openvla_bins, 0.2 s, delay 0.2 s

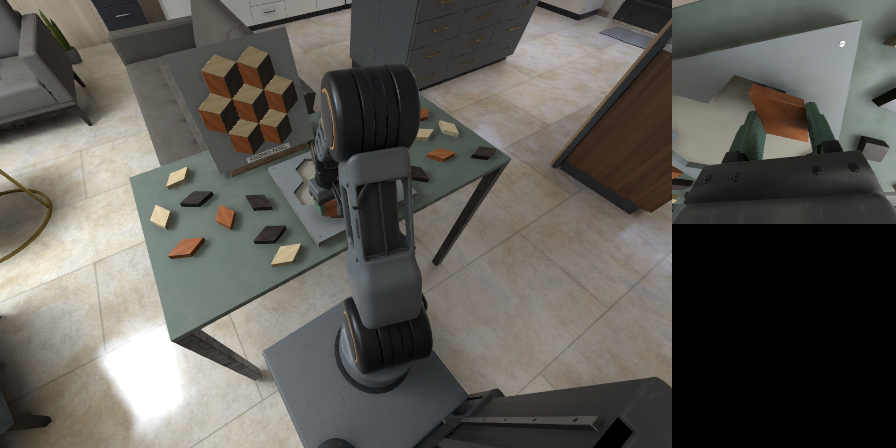R -19 -57 807, 0 57 82, -85 43 -30, 51. Base. Camera 1530, 0 -57 -82

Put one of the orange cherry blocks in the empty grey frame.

133 127 130 128 128 128 130 128 128 128
